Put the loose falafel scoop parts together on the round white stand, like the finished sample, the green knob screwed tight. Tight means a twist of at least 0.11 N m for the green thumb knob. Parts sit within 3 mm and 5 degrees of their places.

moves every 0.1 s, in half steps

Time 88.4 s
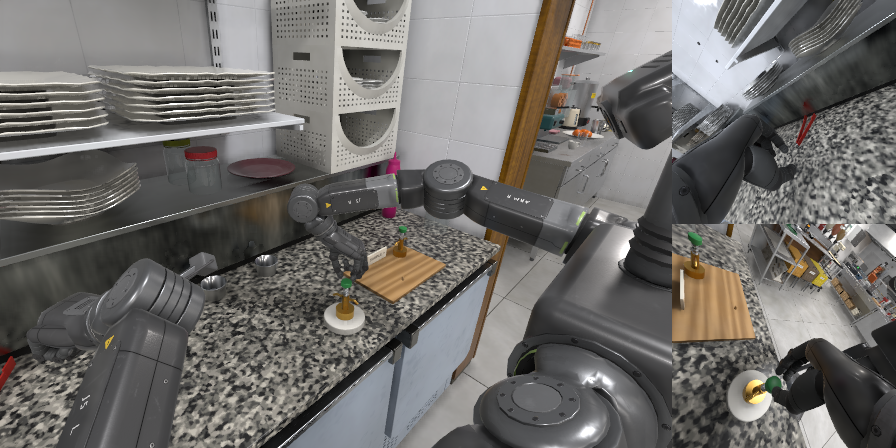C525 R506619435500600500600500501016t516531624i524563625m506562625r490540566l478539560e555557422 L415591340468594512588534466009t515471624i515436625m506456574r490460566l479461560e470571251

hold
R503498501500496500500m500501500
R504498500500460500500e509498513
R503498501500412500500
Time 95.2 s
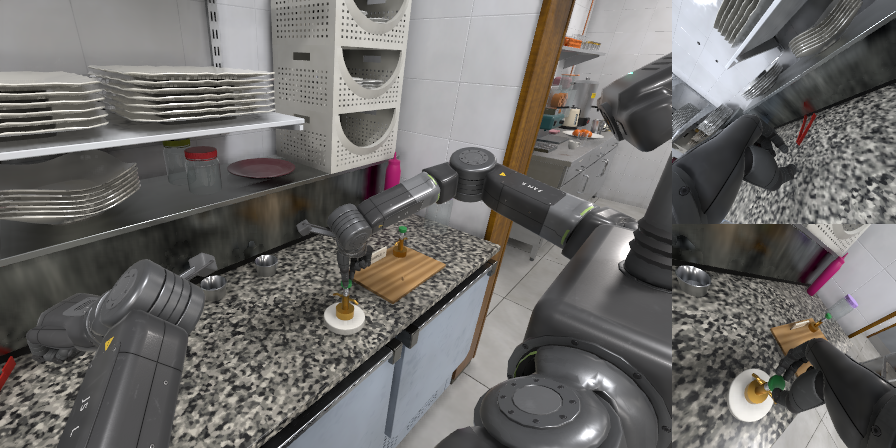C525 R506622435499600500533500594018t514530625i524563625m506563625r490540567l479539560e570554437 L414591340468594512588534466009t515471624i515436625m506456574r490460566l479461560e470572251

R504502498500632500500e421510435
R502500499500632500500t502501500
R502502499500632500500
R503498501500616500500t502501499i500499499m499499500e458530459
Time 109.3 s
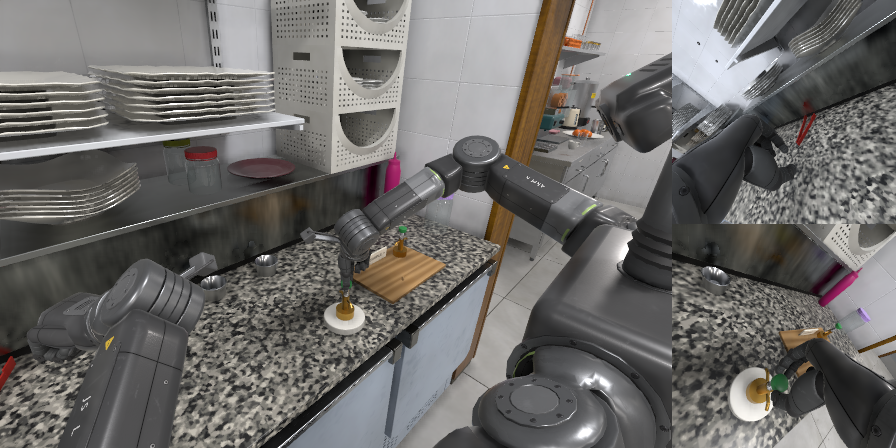C525 R506625435500600500508500600023t515526624i524564626m506564626r490540566l479539560e573547437 L414591340468594512588534466009t515471624i515436625m506456574r490460566l479461560e470572251

R503498501500550500500t500505499i499497499m500498499r500500499l500500499
R503498501500576500500t501511498i499496498m500496498r500500497l500500497
R502498499500586500500t502513497i499495498m500495498
R502496499500588500500i499495498m500495498r500500497l501500497
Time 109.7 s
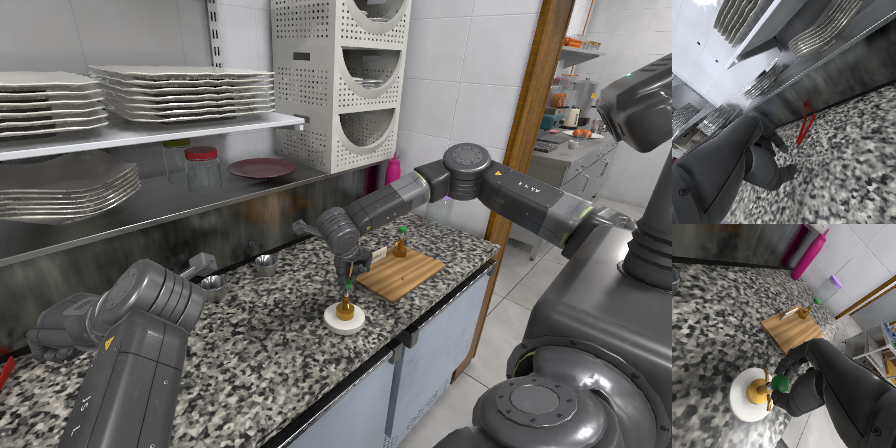C525 R506625435500600500549500587021t515527624i524563625m506564625r490540564l479539557e566551432 L414591340468594512588534467009t515471624i515436625m506456574r490460566l479461560e470572251

R503496501500588500500t501512497i499493498m500493497r500500497
R504496500500586500500r500500497l501501498
R504496500501586502500r500500497l500500498
R504498500501568502500r500500497l500500498
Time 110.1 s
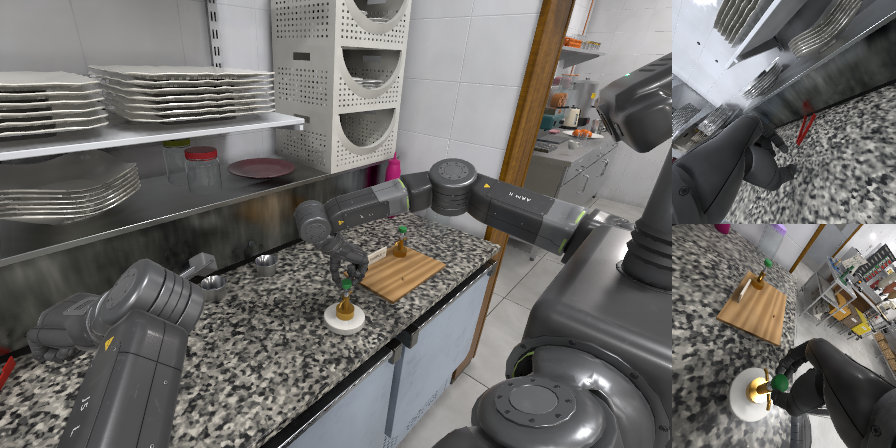C525 R506624435500600500590500543021t515527624i524563625m506564625r491540560l479540555e559558427 L414591340468594512588534466009t515471624i515436625m506456574r490460566l479461560e470572251

R503500501500536500500
R503500501r499501498l500501498
hold
hold
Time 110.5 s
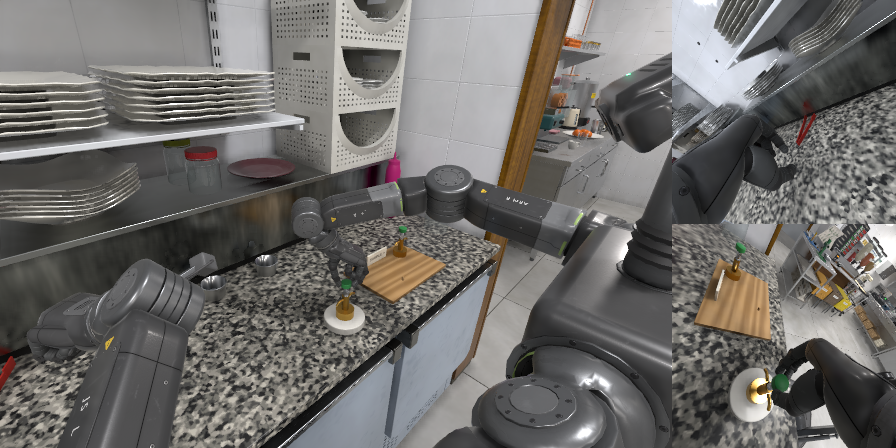C525 R506625435500600500596500528021t515527624i524563625m506564625r490540557l479540552e557560425 L415591340468594512588534466009t515471624i515436625m506456574r490460566l479461560e470572251

Rr500501499l500501499
R503496501500502500500
R503496501500510500500
R503496501500518500500r500502499l500501499
R503498501500516500500
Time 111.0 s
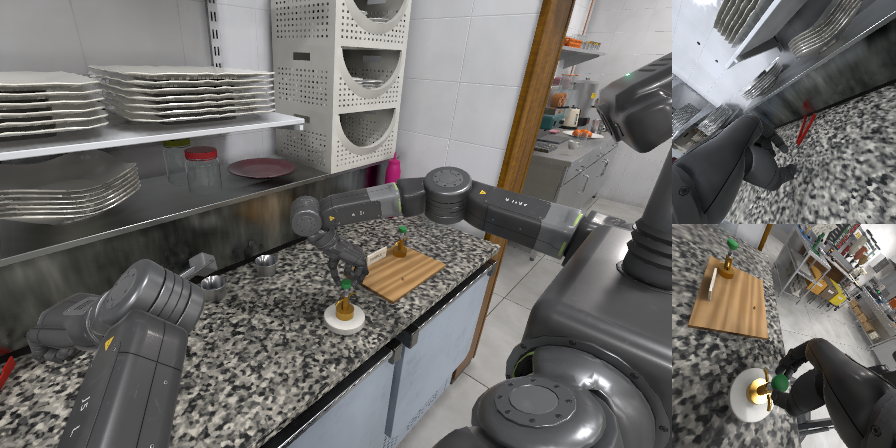C525 R506625435500600500598500521021t515527624i524563625m506564625r490542556l478542551e557561425 L414591340468594512588534466009t515471624i515436625m506456574r490460566l479461560e470572251

R503500501
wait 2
Rt501506498i500497499m500497499
Rt501500500i500499500m500499500
Rt500499500i500501500m500501500
Rt500499500i500502500m500502500
Rt500498500i500503500m500503500
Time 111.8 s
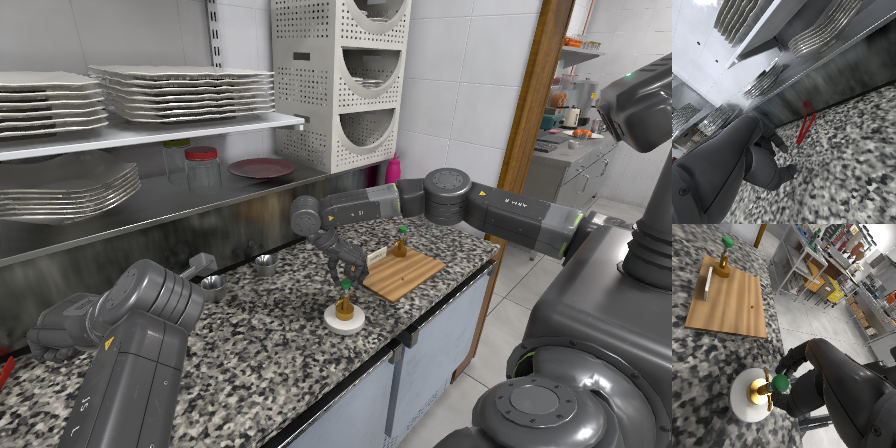C525 R506625435500600500598500519024t515525624i524564625m506565625r490543556l478542551e556562425 L414591340468594512588534466009t515471624i515436625m506456574r490460566l479461560e470572251

Rt500498500i500503500m500503500
Rt500492500i500510500m500509500r500500503l500498503
Rt500491500i500512500m500511500r500499504
Rt500493500m500508500r500498507l501498506
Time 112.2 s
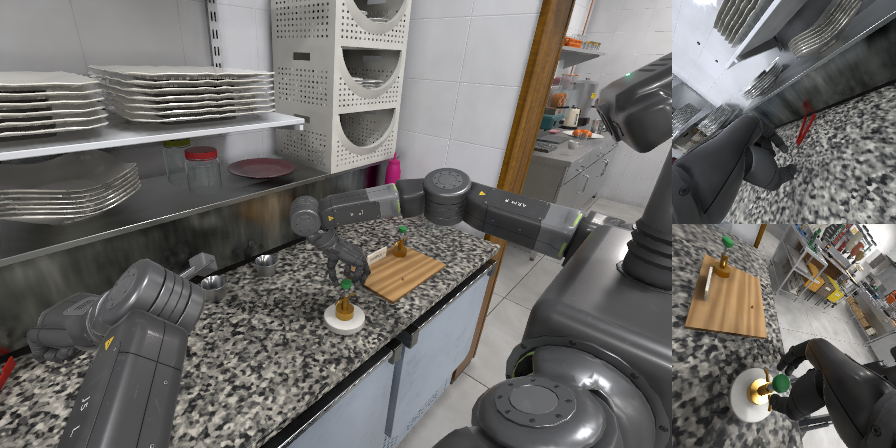C525 R506625436500600500598500519040t515519624i524573625m506574625r490542559l478540553e556562425 L414591340468594512588534466009t515471624i515436625m506456574r490460566l479461560e470572251

Rl501500504
Rr500501503l500500502
Rr500500502l500500502
Rr500500502
R504496500r500499502
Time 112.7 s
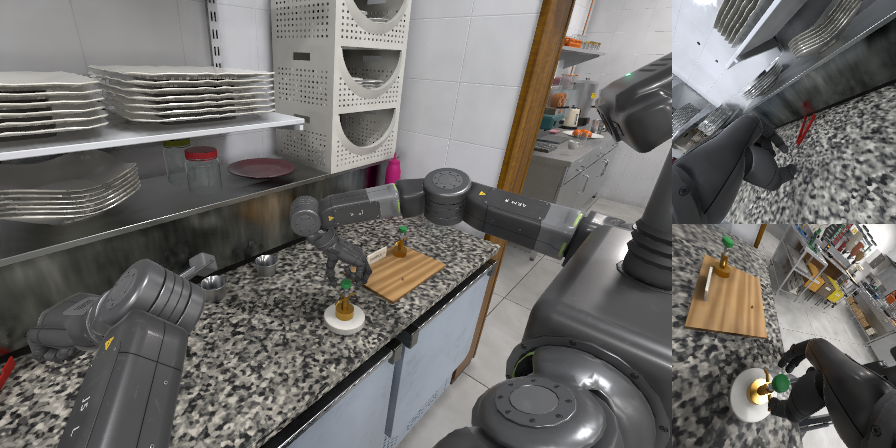C525 R506625435500600500598500519047t515515624i524578625m506577625r490541565l478540558e556562425 L414591340468594512588534466009t515471624i515436625m506456574r490460566l479461560e470572251

R504488498l500500501
R504478498
R504468498501498502500
R504462500501496502500l501500501e504470500
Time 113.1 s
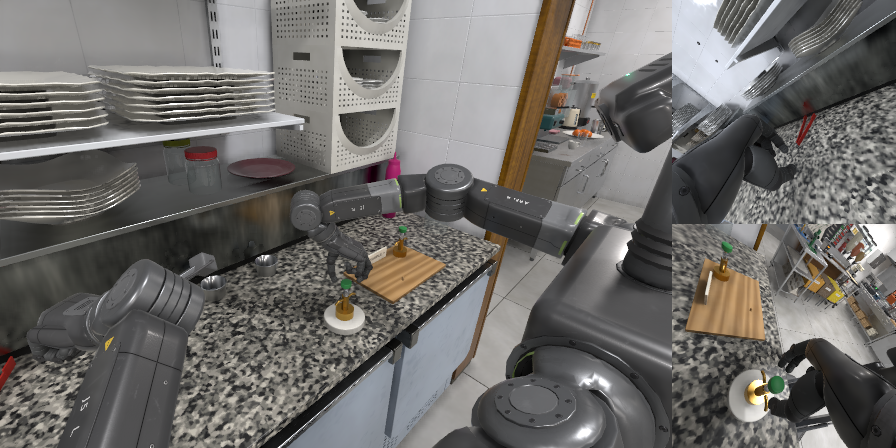C525 R506620435500600501598500520047t515515624i524578625m506577625r490540566l478540559e557560425 L414591340468594512588534466009t515471624i515436625m506456574r490460566l479461560e470572251

R511458494504482503500e511448503 Le501496497
R523456488511462503500e523424510
R534460482513446504500
R539460480513440504500
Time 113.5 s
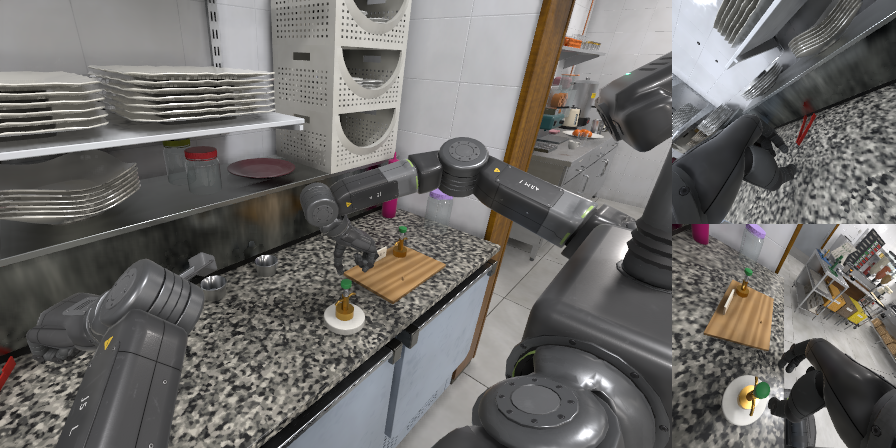C525 R510613433496600507589500546047t515515624i524578625m506577625r490540566l479540560e562546428 L414591340468594512588534466009t515471624i515436625m506456574r490460566l479461560e470572251

R539466480513440504500
R538470478515440503500
R536472479515440503500
R536474479515440503500
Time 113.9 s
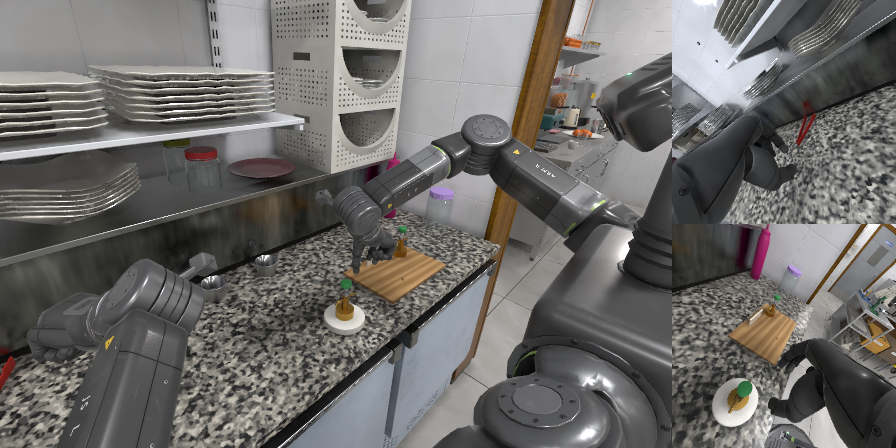C525 R517607429488598515562496578047t515515624i524578625m506577625r490540566l479540560e572536432 L414591340468594512588534466009t515471624i515436625m506456574r490460566l479461560e470572251

R539472480514440506500
R540472481514440506500
R542472480513440504500
R543472480515442503500
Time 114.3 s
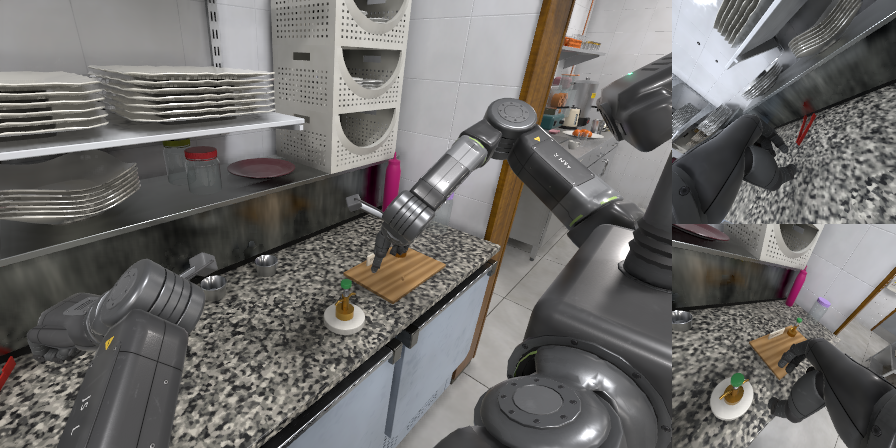C525 R524601425478596518526488596047t515515624i524578625m506577625r490540566l479540560e583528435 L415591340468594512588534466009t515471624i515436625m506456574r490460566l479461560e470572251

R543472478513444504500e561466509
R539472480513448504500
R530478484511462503500
R519490492505482502500
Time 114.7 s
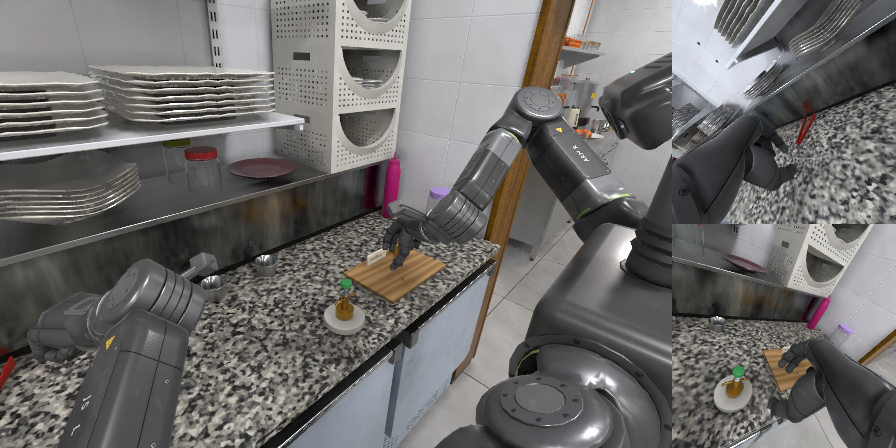C525 R530597422470594518496480598047t515515624i524578625m506577625r490540566l479540560e595522437 L415591340468594512588534466009t515471624i515436625m506456574r490460566l479461560e470571251

R506496499500494500500
hold
hold
hold
hold
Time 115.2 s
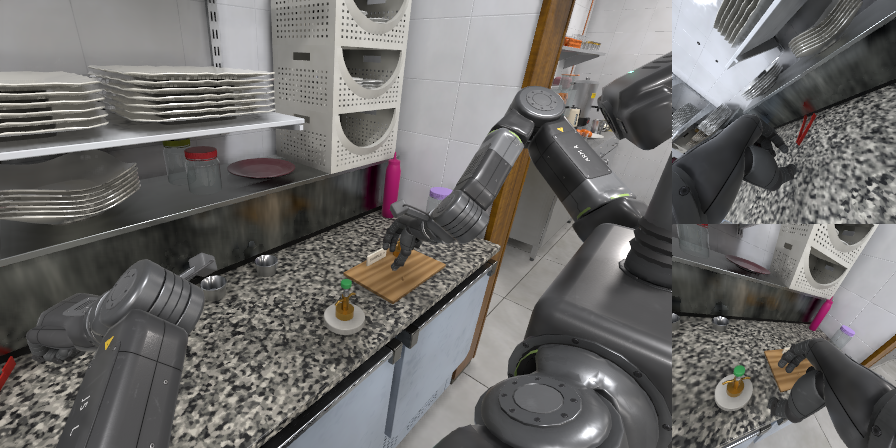C525 R530597422470594517494480598047t515515624i524578625m506577625r490540566l479540560e597522437 L415591340468594512588534467009t515471624i515436625m506456574r490460566l479461560e470571251

hold
R502500504
hold
hold
hold
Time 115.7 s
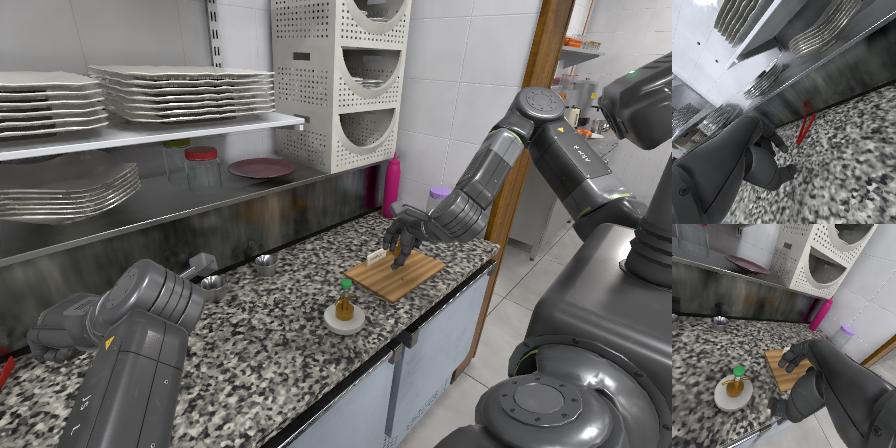C525 R530597422470594517494480598047t515515624i524578625m506577625r490540566l479540560e597522438 L415591340468594512588534466009t515471624i515436625m506456574r490460566l479461560e470571251

hold
hold
hold
hold
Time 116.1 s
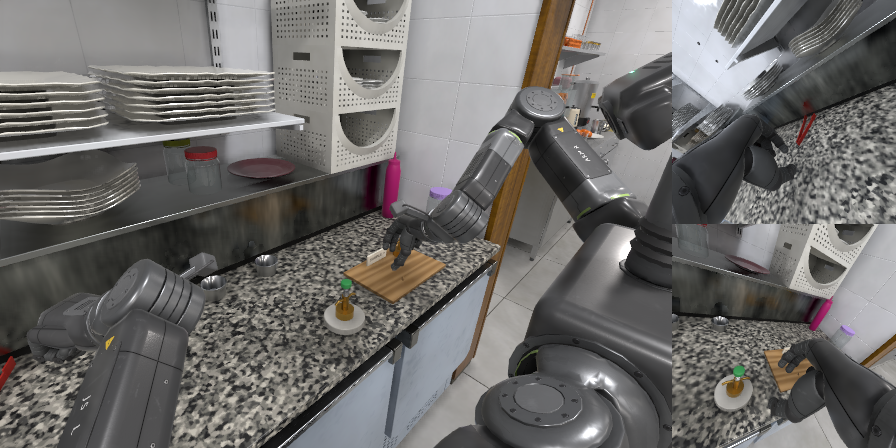C525 R530597422470594517494480598047t515515624i524578625m506577625r490540566l479540560e597522438 L415591340468594512588534466009t515471624i515436625m506456574r490460566l479461560e470571251

hold
hold
hold
hold
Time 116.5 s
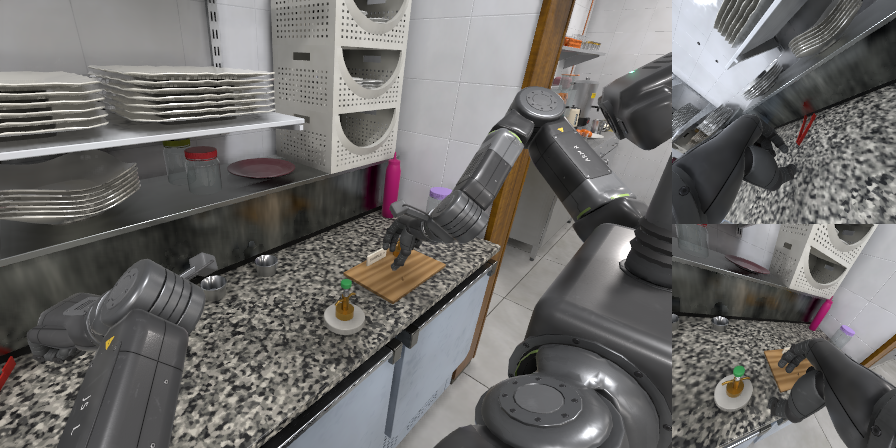C525 R530597422470594517494480598047t515515624i524578625m506577625r490540566l479540560e597522438 L415591340468594512588534466009t515471624i515436625m506456574r490460566l479461560e470571251

done
